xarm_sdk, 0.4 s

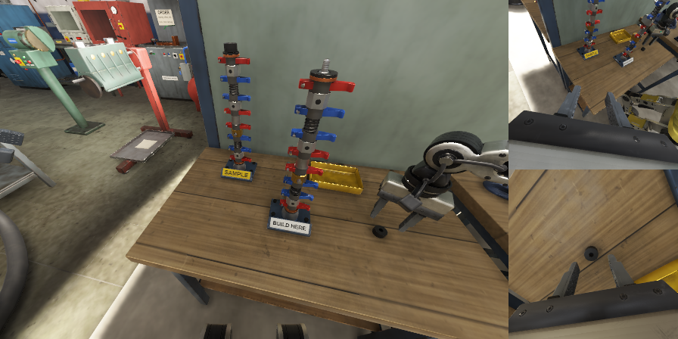R 363 -343 62, -1 1 -100, 61 79 0, 53. L 337 372 304, 44 -63 -65, -82 -57 0, 46. Base. Head 0 42. Camera 124 0 445, 75 0 -66, 0 -100 0
right.set_servo_cartesian([363.1, -343.5, 62.5, 180.0, -1.0, 142.2])
right.set_gripper_position(411)
left.set_servo_cartesian([336.9, 372.4, 303.9, -180.0, -49.8, -55.2])
left.set_gripper_position(355)
base.move(0.0, 0.0, 0.0)
head.move(0.0, 41.6)

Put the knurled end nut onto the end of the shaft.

right.set_servo_cartesian([362.9, -344.3, 44.9, 179.8, 0.2, 143.1])
left.set_servo_cartesian([337.0, 372.5, 303.9, -180.0, -49.8, -55.2])
head.move(0.0, 41.5)
